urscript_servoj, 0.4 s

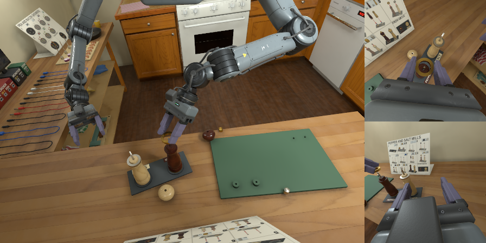R joints 15 43 -41 87 -9 15 38, 580 -171 186, 70 69 -18, 70 -71 0, 78. L joints 29 43 -51 110 -34 -42 -111, 532 110 203, 61 -36 -71, -51 -86 0, 46. Torso joints 700. Base. Camera 898 328 686, -64 -28 -71, -29 95 -11
servoj([0.2576, 0.7425, -0.7196, 1.5149, -0.1493, 0.2674, 0.6691]) # right
rq_move(43) # right
servoj([0.4988, 0.7418, -0.8819, 1.9141, -0.5914, -0.7382, -1.9332]) # left
rq_move(131) # left
set_torso([0.700])
set_base([0.000, 0.000, 0.0000])

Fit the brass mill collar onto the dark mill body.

servoj([0.4639, 0.7260, -0.9361, 1.8368, -0.4511, -0.6940, -2.0467]) # left
rq_move(158) # left
